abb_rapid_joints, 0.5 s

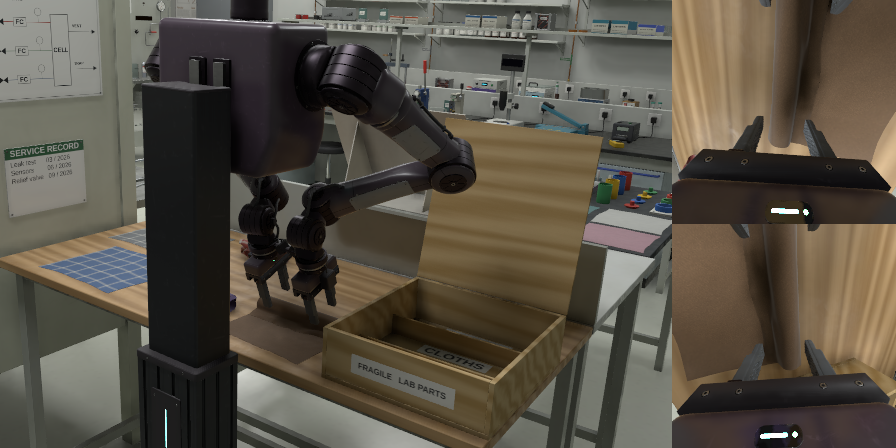R joints 56 21 -121 114 -61 -67 90, 234 -67 914, 34 0 -94, 94 1 34, 58. L joints 53 26 -118 115 -55 -68 80, 239 73 914, 34 0 -94, -94 0 -34, 58. Torso joints 942. Base. Camera -982 -932 1544, 79 55 -28, 58 -81 4
T_ROB_R: MoveAbsJ [55.6,20.8,-121.4,114.0,-61.0,-66.8,89.9], vmax, fine, tool0;
T_ROB_R: g_MoveTo 58.3;
T_ROB_L: MoveAbsJ [53.3,26.1,-118.4,115.1,-55.2,-68.2,79.9], vmax, fine, tool0;
T_ROB_L: g_MoveTo 58.0;
Set_torso [941.7];
Set_base [0.0,0.0,0.0];

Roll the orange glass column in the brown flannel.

T_ROB_R: MoveAbsJ [59.7,24.9,-114.7,113.5,-64.0,-46.5,85.0], vmax, fine, tool0;
T_ROB_R: g_MoveTo 65.3;
T_ROB_L: MoveAbsJ [54.3,29.2,-108.2,113.5,-65.9,-49.3,79.5], vmax, fine, tool0;
T_ROB_L: g_MoveTo 65.0;
Set_base [-0.1,0.2,0.0];
